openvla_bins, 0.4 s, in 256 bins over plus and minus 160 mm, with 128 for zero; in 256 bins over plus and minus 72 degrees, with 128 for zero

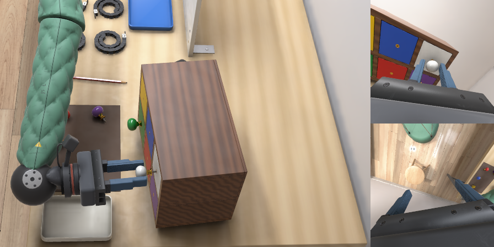R -664 -153 1062, -11 60 80, 78 -44 43, 110. L -93 101 1240, 98 -8 19, 19 66 -73, 36. Camera 1222, 10 -60 -80

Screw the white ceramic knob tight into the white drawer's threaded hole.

128 128 128 128 128 128 255 129 128 128 40 135 111 84
